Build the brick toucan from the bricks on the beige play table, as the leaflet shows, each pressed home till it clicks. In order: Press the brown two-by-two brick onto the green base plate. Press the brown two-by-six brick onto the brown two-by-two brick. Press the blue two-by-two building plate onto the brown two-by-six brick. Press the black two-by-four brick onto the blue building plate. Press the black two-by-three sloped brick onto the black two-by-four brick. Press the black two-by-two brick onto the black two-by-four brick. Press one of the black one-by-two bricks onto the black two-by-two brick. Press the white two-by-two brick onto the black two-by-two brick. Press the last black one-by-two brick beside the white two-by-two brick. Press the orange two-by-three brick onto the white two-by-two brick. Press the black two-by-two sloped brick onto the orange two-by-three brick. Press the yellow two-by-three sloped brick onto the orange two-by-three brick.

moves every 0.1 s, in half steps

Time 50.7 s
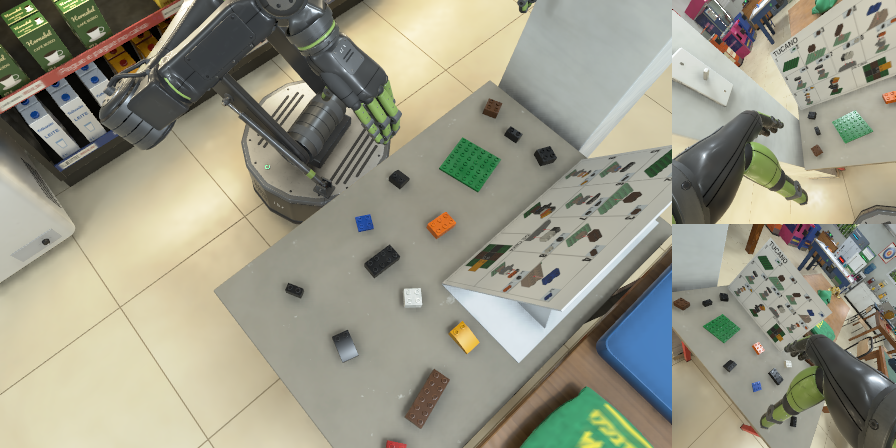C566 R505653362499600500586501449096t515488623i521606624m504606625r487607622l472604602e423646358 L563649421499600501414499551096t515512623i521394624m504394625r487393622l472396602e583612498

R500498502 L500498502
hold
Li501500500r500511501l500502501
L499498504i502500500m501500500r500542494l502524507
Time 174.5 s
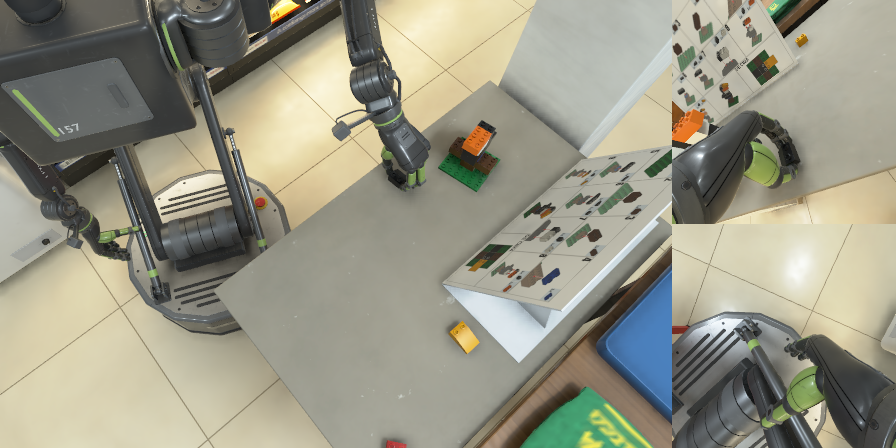C566 R348812373575563521449574457096t515488623i521606624m504606625r487607622l472604602e313697406 L528718370500600500428500569029t515477625i524433626m507433626r490460566l479461560e496642456

Lt502477494i498510497m499507497r500500497
L498496498t502477493i498511497m499509496r500500497l501500497
L498488498i498513496m500511496r500500497
L500478498r500500497l501500497
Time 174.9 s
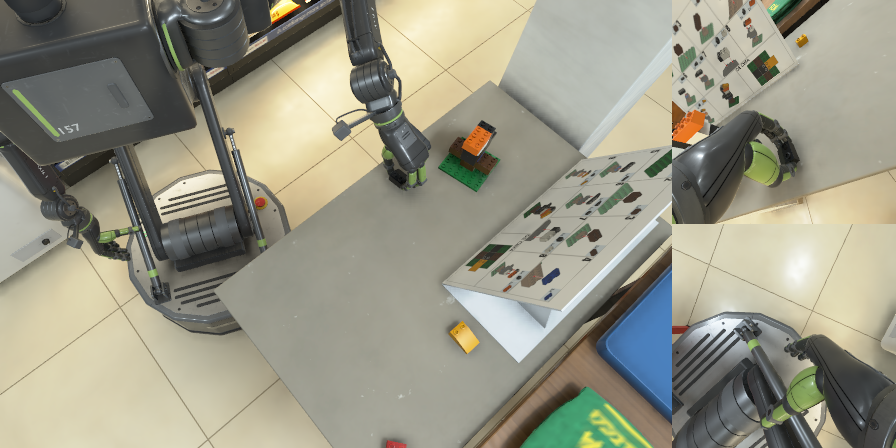C566 R348812373575563521449574457096t515488623i521606624m504606625r487607622l472604602e313697406 L528717369500600500428500569026t515474624i523433625m506433625r490460563l479461557e495641456

L498466498r500500497e489488511
L498458498i499512497r500500497l500500498
L498470498r500500497l500500498
L498488498
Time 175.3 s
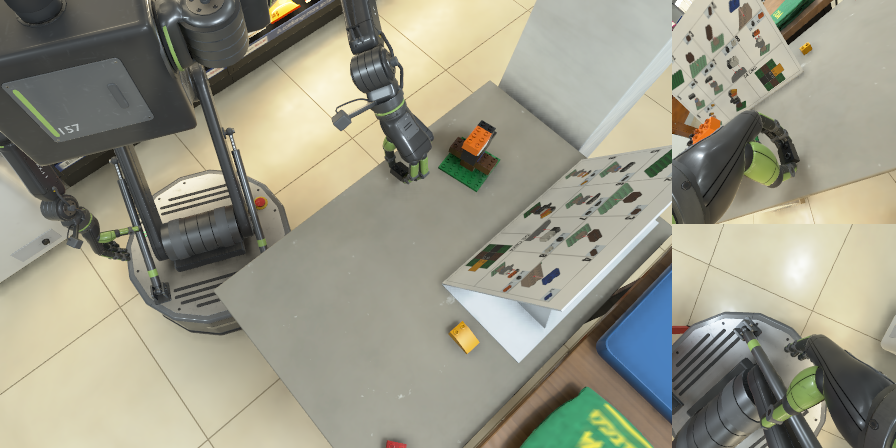C566 R348812373575563521449574457096t515488623i521606624m504606625r487607622l472604602e313697406 L528710370500600500428500569026t515474624i524433626m507433625r491460559l479461554e494638457

hold
Lr499499499l500499499
L500494498
L500470498
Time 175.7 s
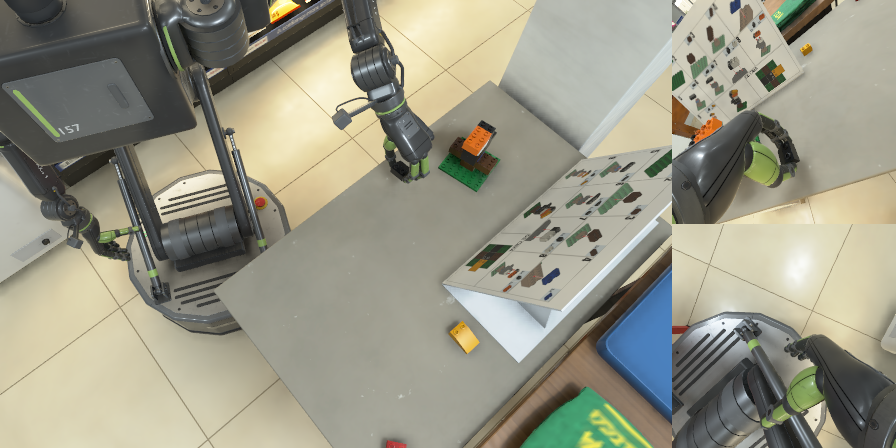C566 R348812373575563521449574457096t515488623i521606624m504606625r487607622l472604602e313697406 L528709370500600500428500569026t515474624i524433626m507433625r490460557l479460552e494638457

L502442500500498500500r500499499l500499499
L506418501500496500500e478474515
L514404502500496500500
L526400505500496500500r500498499l500499499
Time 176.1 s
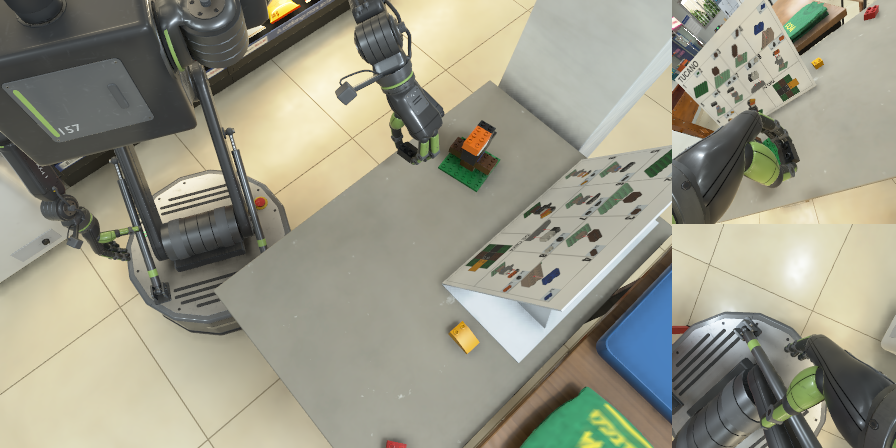C566 R348812373575563521449574457096t515488623i521606624m504606625r487607622l472604602e313697406 L531691370500600499426500567026t515474624i524433626m507433625r490459557l478459551e491632459

L539406507500496500500e489478507
L561424512498494500500e501488496
L581444514e511498493
L594470518500496500500
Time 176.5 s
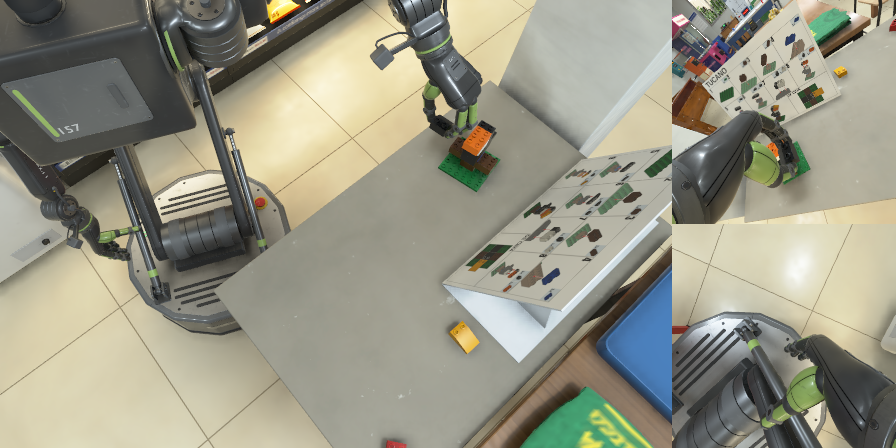C566 R348812373575563521449574457096t515488623i521606624m504606625r487607622l472604602e313697406 L545676373500600498424501565026t515474624i524433626m507433625r490457556l478458551e491629458

L598490519498496498500
L588502519498496498500
L573508515500496498500
L547516508500496498500
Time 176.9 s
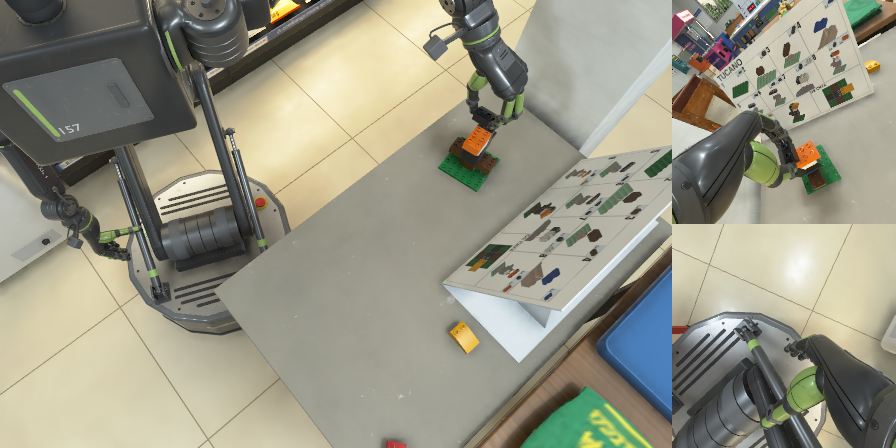C566 R348812373575563521449574457096t515488623i521606624m504606625r487607622l472604602e313697406 L564677377500600498422501563026t515474624i524433626m507433625r490457556l478458551e497630454

L524522503
L508516501
hold
hold
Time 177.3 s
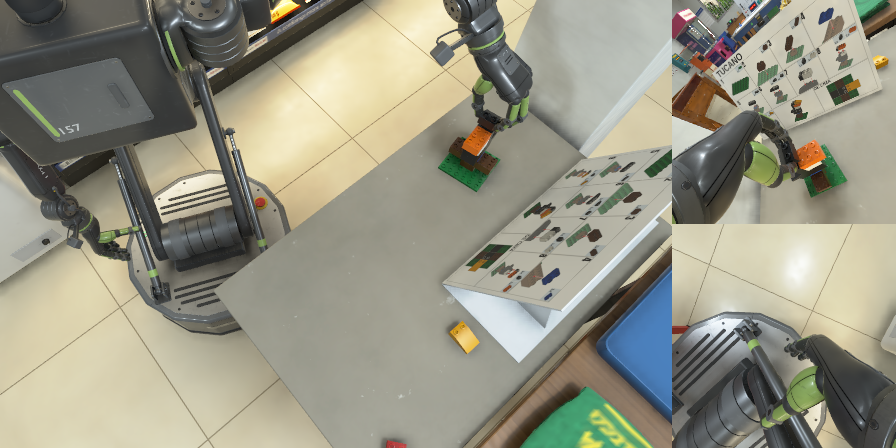C566 R348812373575563521449574457096t515488623i521606624m504606625r487607622l472604602e313697406 L566680378500600497422502562026t515474624i524433626m507433625r490457556l478458551e498630453

hold
L494504497
L490510499502500498500
L494514499
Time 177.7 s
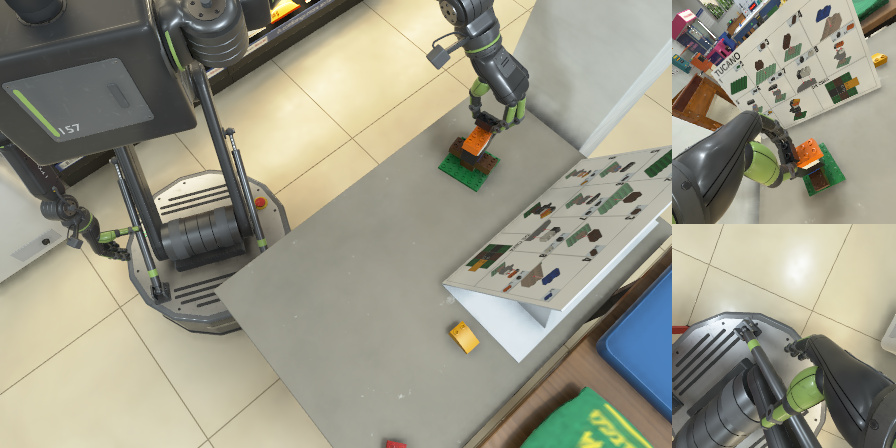C566 R348812373575563521449574457096t515488623i521606624m504606625r487607622l472604602e313697406 L565682378501600498422502562026t515474624i524433626m507433625r490457556l478458551e498630454

L496516498
L499516496
L501514496
L504508497
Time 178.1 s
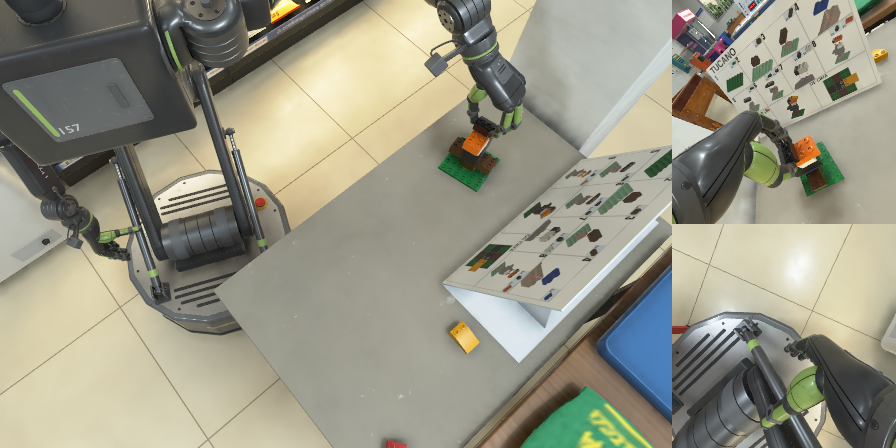C566 R348812373575563521449574457096t515488623i521606624m504606625r487607622l472604602e313697406 L565685378501600498422502562026t515474624i524433626m507433625r490457556l478458551e498630453

L506500497e500510502
L500498498
L492502499
L492508499
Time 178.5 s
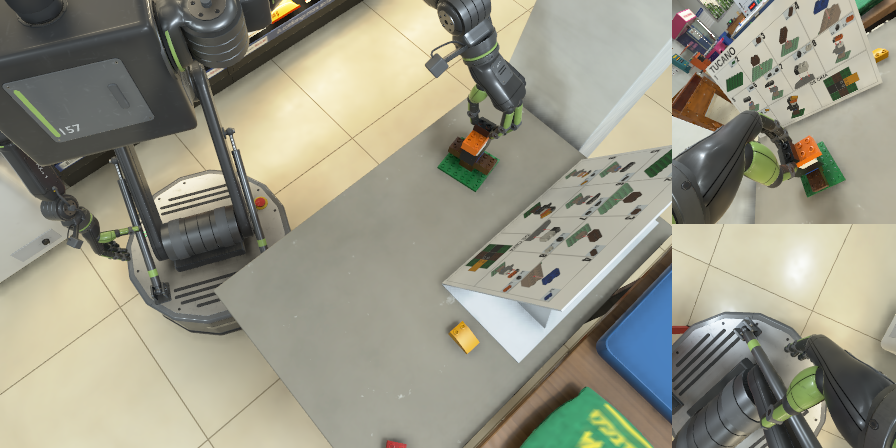C566 R348812373575563521449574457096t515488623i521606624m504606625r487607622l472604602e313697406 L565686378501600498422502562026t515474624i524433626m507433625r490457556l478458551e498632454

L496514499
L498516500
hold
hold
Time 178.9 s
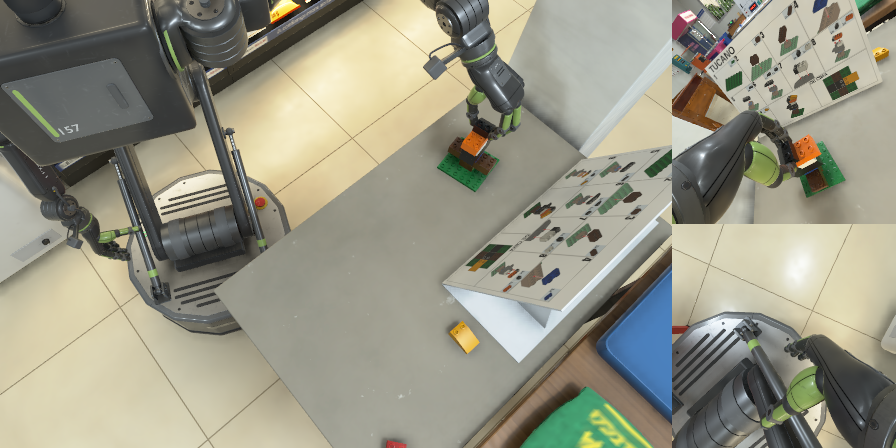C566 R348812373575563521449574457096t515488623i521606624m504606625r487607622l472604602e313697406 L565687378502600498422503562026t515474624i524433626m507433625r490457556l478458551e498632454

L498514500t503475493i498514496m499512496
L498518500t504470490i498517495m499515495
Lt504470489m499515494
Li498517494
Lt504470489
hold
Lt503477493i498513496m499511496
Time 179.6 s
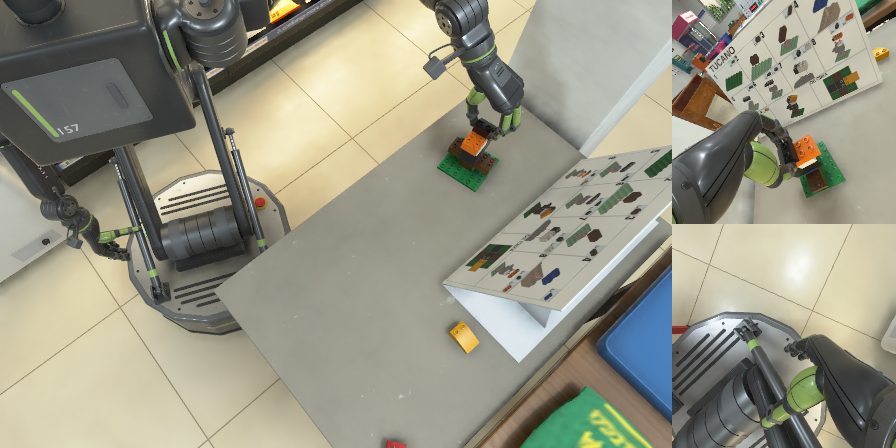C566 R348812373575563521449575457096t515488623i521606624m504606625r487607622l472604602e313697406 L565687378502600498422503562025t515474624i525434625m507433625r490457556l478458551e498632454

L498508498t501492498i499504499m500504499
L500500498t500501500i500499500m500499500
L500498498t500503500i500497500m500497500
Lt500504500i500495500m500495500
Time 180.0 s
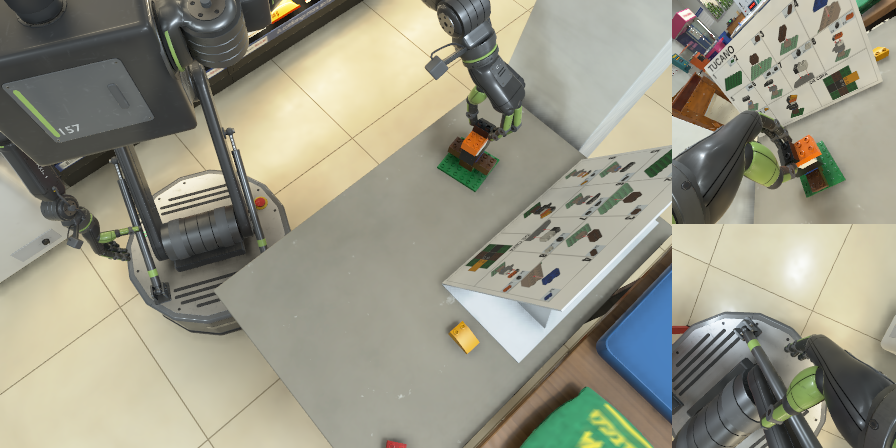C566 R348812373575563521449574457096t515488623i521606624m504606625r487607622l472604602e313697406 L565687378501600498422502562030t515477624i524432625m507431625r490457556l478458551e499631453

Lt500508500i500490500m500491500r500502504l500502504
L497494496500498500500t500507500i500493500m500494500r500501504l500501503
L495472491t500504500i499496500r500502507l501502506
L490450483500494500500l501500503
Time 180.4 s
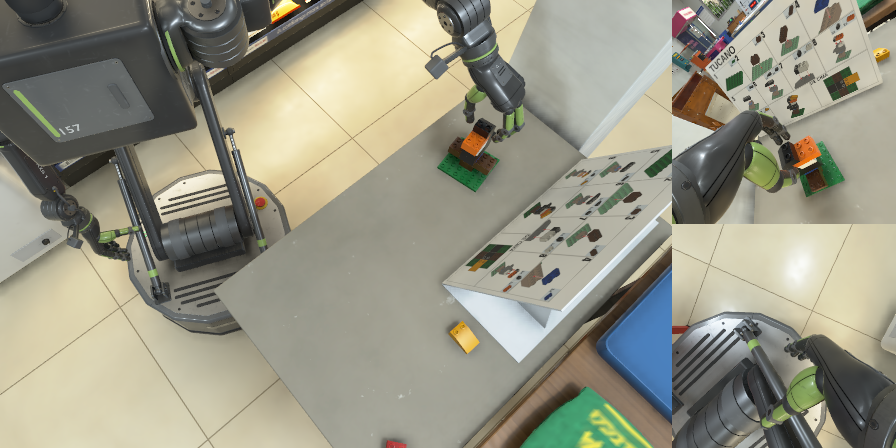C566 R348812373575563521449574457096t515488623i521606624m504606625r487607622l472604602e313697406 L565685378501600498421502561045t515484624i524423625m507424625r490459561l478460555e499631453

L477444461500484500500r500500503l500500503
L462450437502472500500t500499500r500500502l500500502e525488477
L452468419502466500500r500500502
L449488411502466500500
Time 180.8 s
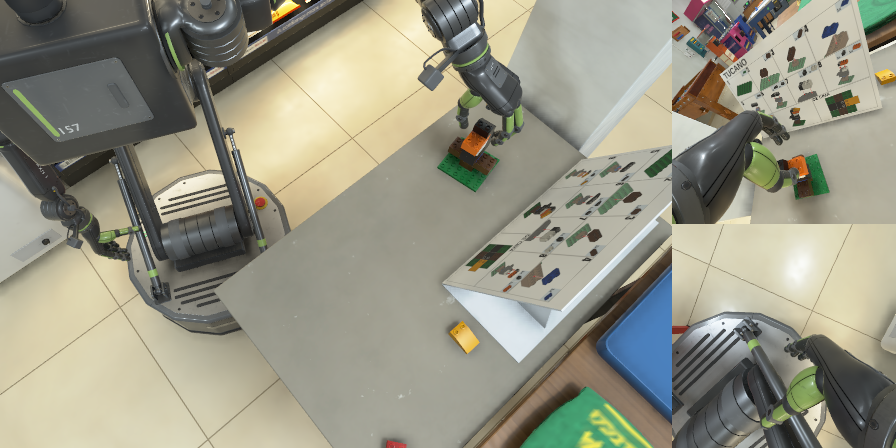C566 R348812373575563521449574457096t515488623i521606624m504606625r487607622l472604602e313697406 L557675366502600499411502546045t515483624i523423625m507424625r490460565l478460558e504628448

L449504411500466502500r500500501l500500501
L449514411500466502500
L449522413500466500500
L449528413502464500500l501501501
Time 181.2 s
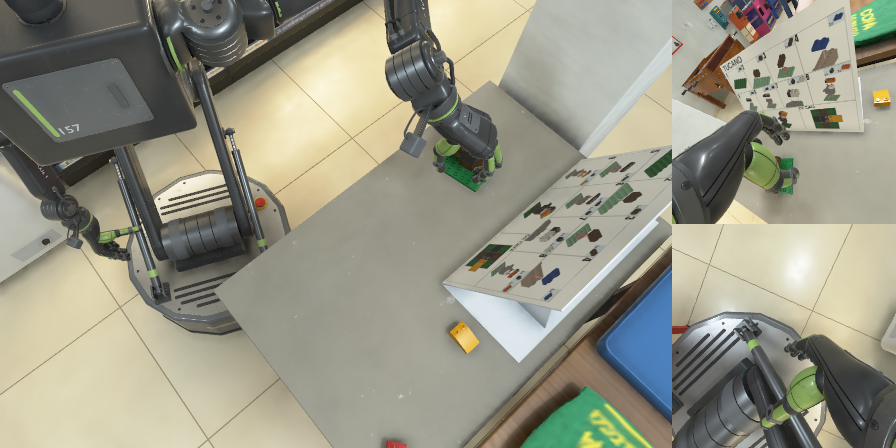C566 R348812373575563521449574457096t515488623i521606624m504606625r487607622l472604602e313697406 L546678347501600499402502521045t515483624i523423625m507424625r490460566l478460559e518631429

L450534415502464502500
L454536416500466502500
L459538414500466500500
L463536413500466500500
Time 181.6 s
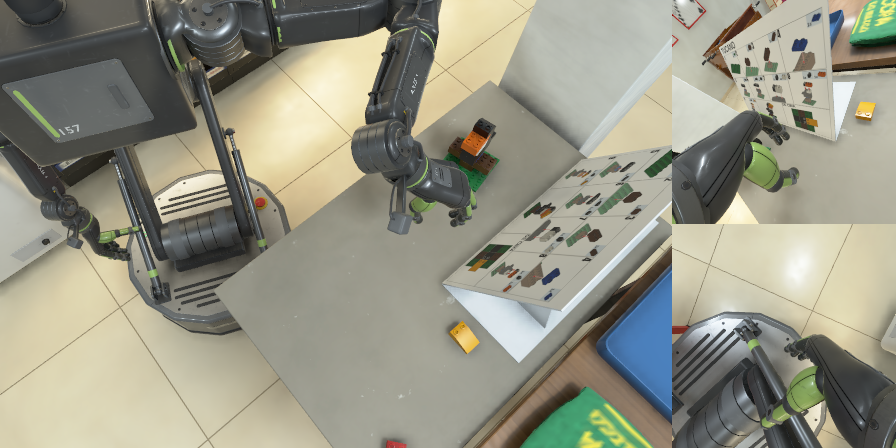C566 R348812373575563521449574457096t515488623i521606624m504606625r487607622l472604602e313697406 L536686328501600499400501495045t515483624i523423625m507424625r490460566l479461560e527642402

L472534408502466500500e499544369
L478532404502466500500e488530373
L487526399500466500500e479508378
L495524401500466500500e470502385
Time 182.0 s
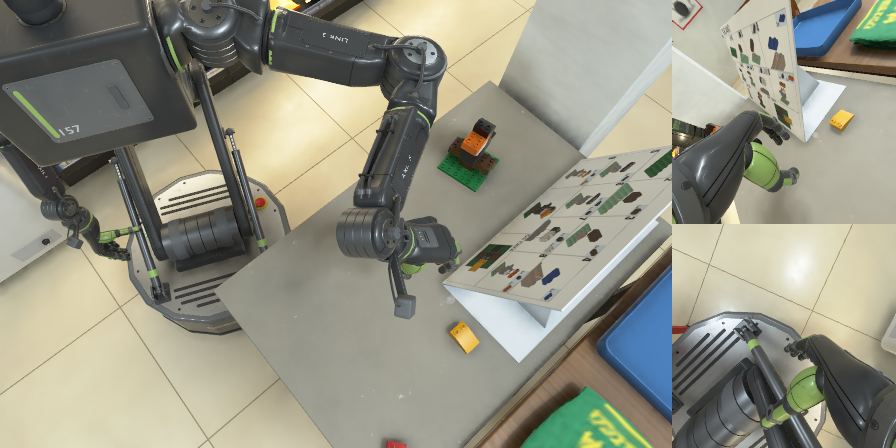C566 R348812373575563521449574457096t515488623i521606624m504606625r487607622l472604602e313697406 L532693308500600500405500469045t515483624i523423625m507424625r490460566l479461560e525648374

L503520400498466500500e462496390
L510522403498468500500e452494389
L525528416498468500500e448498403
L539538434498470500500
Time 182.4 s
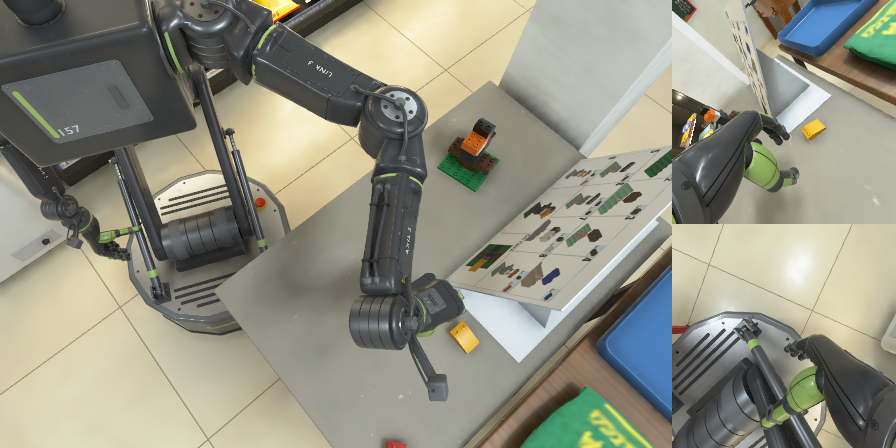C566 R348812373575563521449574457096t515488623i521606624m504606625r487607622l472604602e313697406 L534699287500600500416500446045t515483624i523423625m507424625r490460566l479461560e515648350

L549542464498478500500
L551542494498488500500
L547534514
L536526519
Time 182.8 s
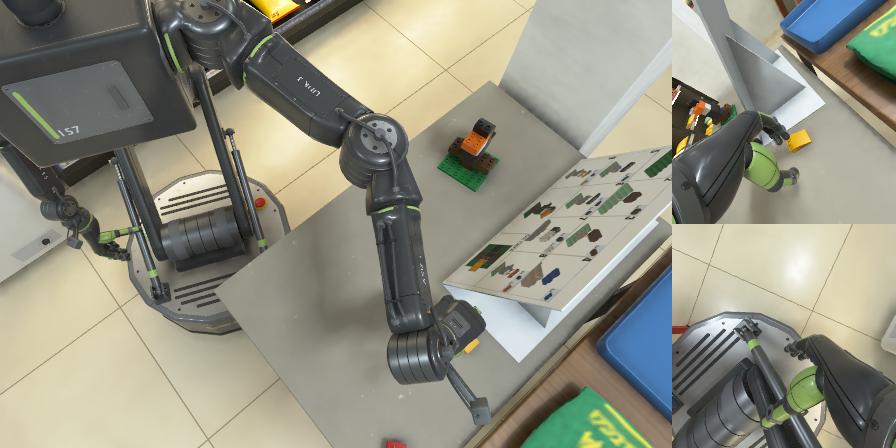C566 R348812373575563521449574457096t515488623i521606624m504606625r487607622l472604602e313697406 L544707284500600500423500436045t515483624i523423625m507424625r490460566l479461560e510651343

L521514513
L505504505
hold
hold
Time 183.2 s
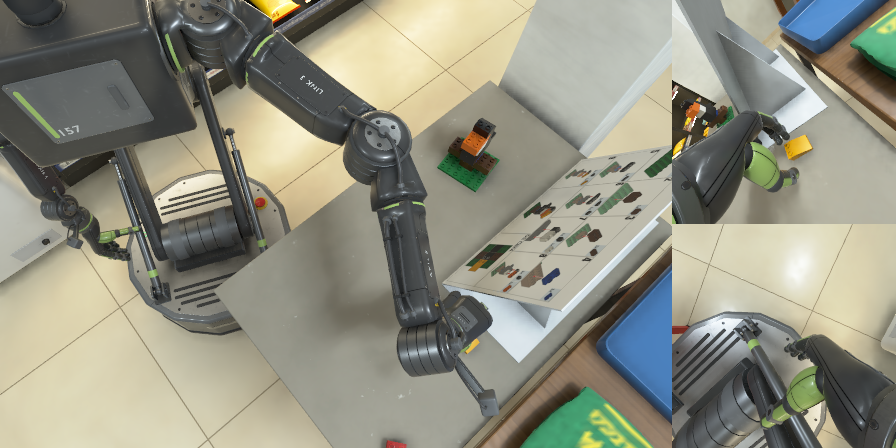C566 R348812373575563521449574457096t515488623i521606624m504606625r487607622l472604602e313697406 L547709286500600499423499437045t515483624i523423625m507424625r490460566l479461560e511652344

hold
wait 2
L500500502
hold
hold
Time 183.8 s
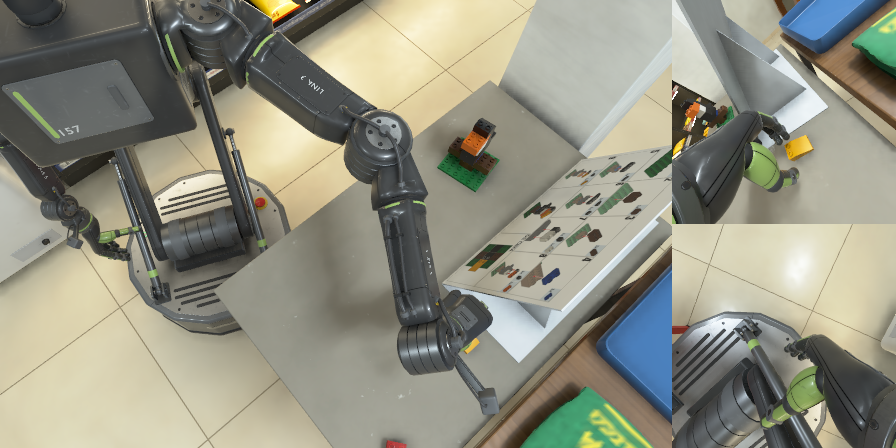C566 R348812373575563521449574457096t515488623i521606624m504606625r487607622l472604602e313697406 L547710286500600499423499437045t515483624i523423625m507424625r490460566l479461560e511652345

hold
L507506505
L515514512500502500500
L515520512
L509520507
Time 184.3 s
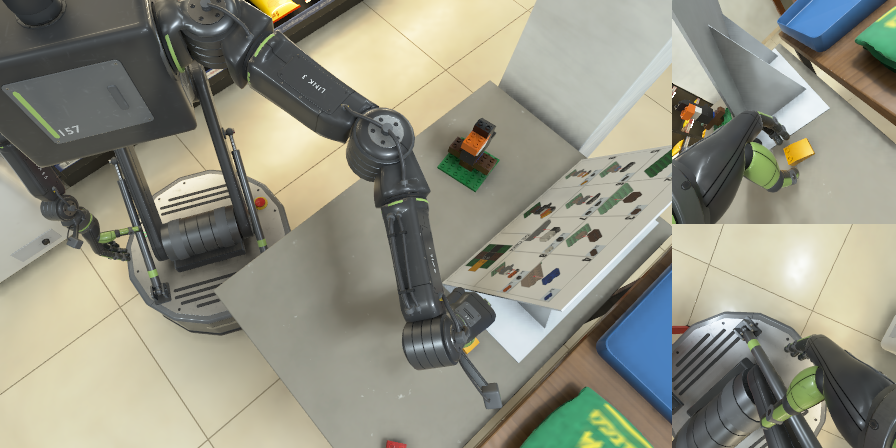C566 R348812373575563521449574457096t515488623i521606624m504606625r487607622l472604602e313697406 L549713288500600499422499437045t515483624i523423625m507424625r490460566l479461560e512653346

L504520502
L502520500t500495500i500505500m500504500
L500518500
L500512500i500505500m500504500
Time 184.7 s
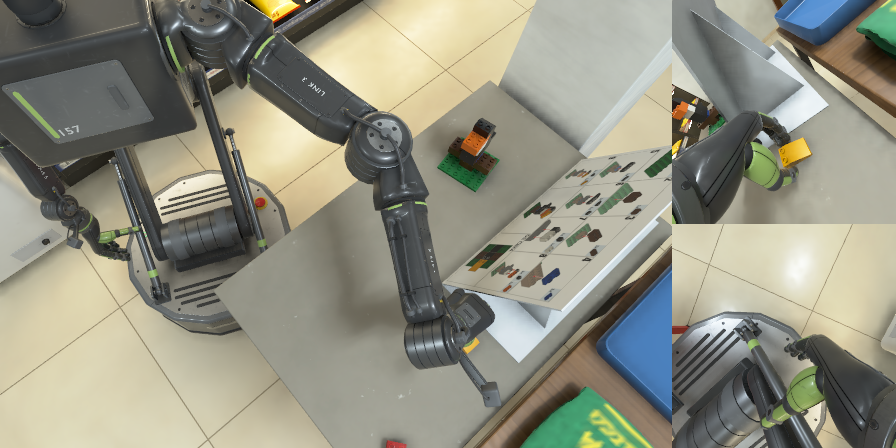C566 R348812373575563521449574457096t515488623i521606624m504606625r487607622l472604602e313697406 L550717289500600499422499437038t515479624i523427625m507427625r490460566l479461560e511655346

L498506500t500497500i500505500m500504500
Lt500497500i500505500m500504500
Lt500497500i500505500m500504500
Lt500497500i500505500m500504500
